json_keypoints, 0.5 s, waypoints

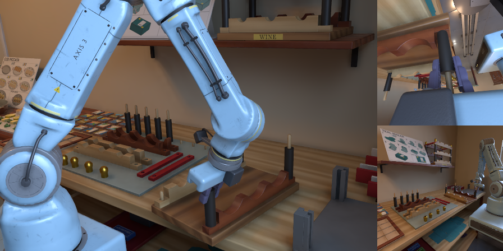R 324 -240 112, 6 37 -93, -99 16 0, 23. Camera -258 -655 492, 74 60 -30, 61 -79 -6
{"arm": {"points": [316.6, -284.7, 222.6, 345.0, -243.1, 111.6, 302.8, -236.4, 111.5]}}

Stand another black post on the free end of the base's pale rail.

{"arm": {"points": [319.9, -283.5, 227.4, 354.5, -243.0, 116.5, 300.2, -234.3, 116.4]}}
